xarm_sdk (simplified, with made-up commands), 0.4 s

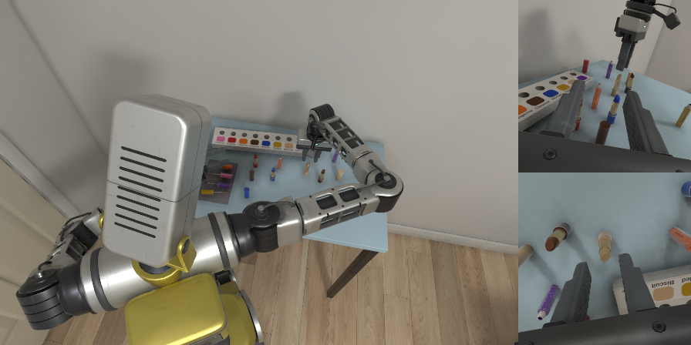R 324 -512 101, 0 0 -100, 45 90 0, 30. L 393 -223 149, -2 -100 0, -100 2 0, 40. Base. Camera -216 -89 999, 50 -22 -84, -35 -94 3
right.set_servo_cartesian([323.7, -511.7, 100.8, 179.9, 0.1, 153.5])
right.set_gripper_position(229)
left.set_servo_cartesian([393.3, -222.8, 149.2, 14.8, -89.9, 74.0])
left.set_gripper_position(309)
base.move(0.0, 0.0, 0.0)

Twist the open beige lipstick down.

right.set_servo_cartesian([324.0, -511.0, 85.7, 179.9, 0.1, 153.7])
left.set_servo_cartesian([393.3, -222.9, 149.2, 8.9, -89.9, 79.9])
base.move(0.0, -0.1, 0.0)
